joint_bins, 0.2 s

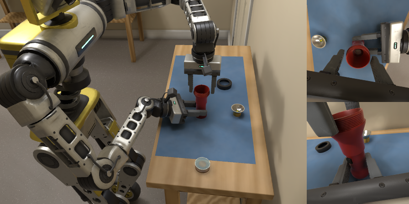R joints 29 9 -82 98 -41 -59 -103, 422 125 30, 87 42 -26, 44 -90 0, 34. L joints 91 37 -95 106 90 -86 -18, 422 124 121, 0 0 -100, -100 -6 0, 61. Torso joints 433. Base. Camera 519 -628 725, -26 71 -65, 96 27 -8

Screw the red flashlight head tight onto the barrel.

128 128 128 127 127 128 129 0 129 127 126 128 128 129 219 141 129 128 128 128
